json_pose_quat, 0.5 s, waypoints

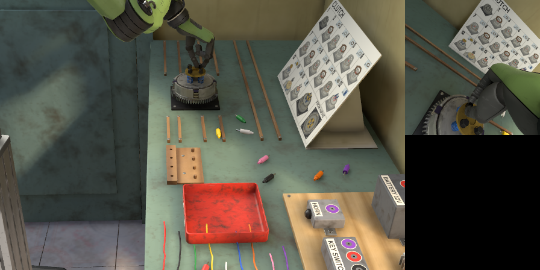R 389 -531 108, -8 -3 -100, 6 -100 3, 0, tips 15 36 124, 16 56 124, 7 44 67, -10 40 59. Base. Camera -1140 -618 814, 85 4 -53, 7 -100 3
{"arm": {"position": [0.389, -0.531, 0.108], "rotation": [0.015, 0.999, 0.032, -0.041], "gripper": 0.000, "thumb": [0.015, 0.036, 0.124], "index": [0.016, 0.056, 0.124], "middle": [0.007, 0.044, 0.067], "ring": [-0.010, 0.040, 0.059]}, "base": [0.000, 0.000, 0.000]}

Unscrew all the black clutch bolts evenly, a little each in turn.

{"arm": {"position": [0.390, -0.530, 0.107], "rotation": [0.115, 0.849, 0.486, -0.170], "thumb": [0.017, 0.049, 0.119], "index": [0.017, 0.046, 0.120], "middle": [0.007, 0.045, 0.062], "ring": [-0.010, 0.042, 0.056]}}
